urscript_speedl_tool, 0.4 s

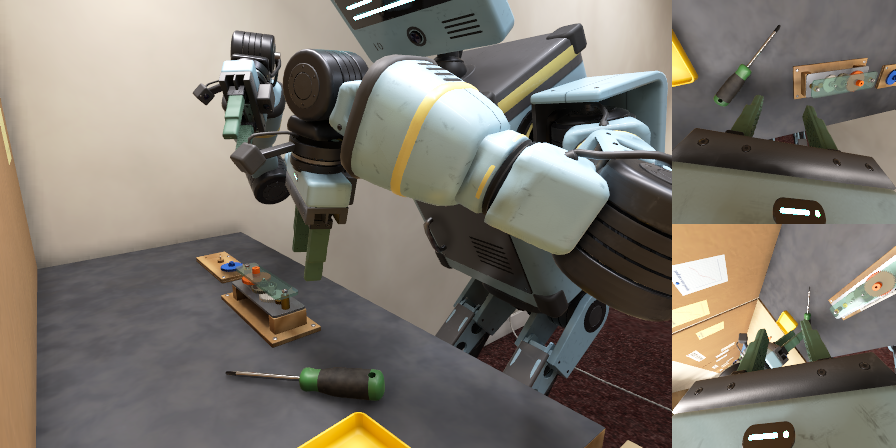R -148 37 623, -4 70 -72, 4 72 70, 46. L -41 170 497, -16 97 20, -29 -24 93, 56. Base. Camera 322, -1 25 97, 100 2 0

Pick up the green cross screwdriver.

speedl(in_tool([0.000, 0.000, 0.000, 0.00, 0.00, 0.00]), a=5) # right
rq_move(148) # right
speedl(in_tool([-0.001, -0.071, 0.011, 0.11, 0.23, 0.64]), a=5) # left
rq_move(124) # left
set_base([0.000, 0.000, 0.000])
